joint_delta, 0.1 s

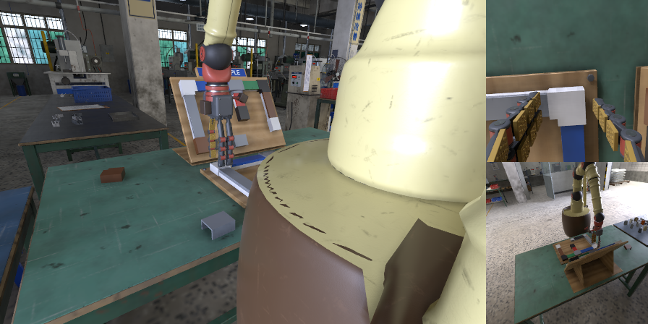R joints 20 17 42 93 0 28 -93, 512 -179 66, 0 0 -100, 96 -28 0, 70. Torso joints 287. Base. Camera 9 291 307, 61 -71 -36, -75 -66 2

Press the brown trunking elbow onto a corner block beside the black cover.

R472497486492501526622500 B500500500
